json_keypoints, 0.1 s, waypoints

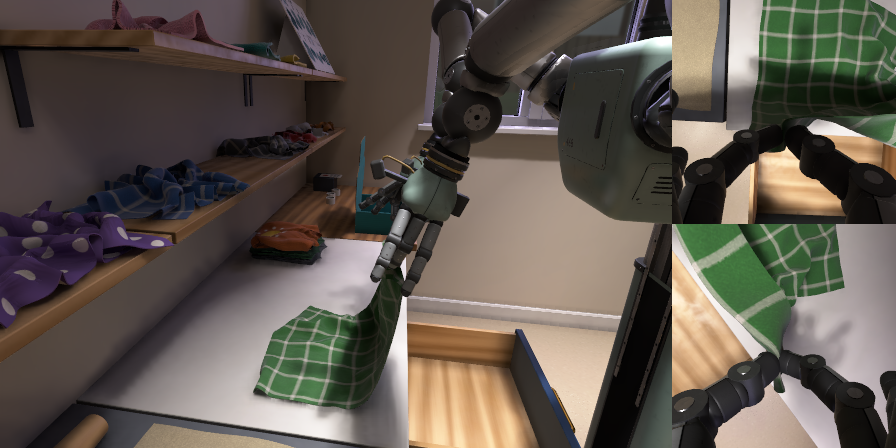R 448 -16 1001, 36 16 -92, 85 -46 25, 0, tips 0 -11 142, 23 89 140, 0 1 146, -23 78 145. L 451 222 1024, 37 0 -93, 1 -100 0, 0, tips 0 10 145, 23 -77 146, 0 -7 147, -23 -78 145. Base. Camera 445 797 1268, 16 -93 -32, -98 -18 2
{"right": {"points": [405.1, -34.7, 1111.2, 439.8, -11.1, 998.3, 456.8, -20.2, 1003.4], "thumb": [0.0, -11.1, 141.6], "index": [23.0, 88.8, 140.2], "middle": [0.0, 0.8, 145.6], "ring": [-23.0, 77.7, 144.9]}, "left": {"points": [406.9, 221.7, 1135.3, 451.5, 212.0, 1023.9, 451.4, 232.0, 1023.9], "thumb": [0.0, 9.9, 145.1], "index": [23.0, -77.5, 145.5], "middle": [0.0, -7.3, 147.2], "ring": [-23.0, -77.7, 145.2]}, "base": [0.0, 0.0, 0.000]}

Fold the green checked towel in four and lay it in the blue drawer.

{"right": {"points": [397.0, -34.8, 1101.8, 430.8, -10.9, 988.7, 447.8, -20.1, 993.7], "thumb": [0.0, 13.6, 127.2], "index": [23.0, 88.6, 140.2], "middle": [0.0, -39.4, 108.8], "ring": [-23.0, 78.4, 144.3]}, "left": {"points": [399.7, 222.0, 1126.7, 441.9, 212.1, 1014.3, 441.8, 232.5, 1014.3], "thumb": [0.0, -6.5, 136.8], "index": [23.0, -77.4, 145.6], "middle": [0.0, 19.6, 132.0], "ring": [-23.0, -77.6, 145.2]}}
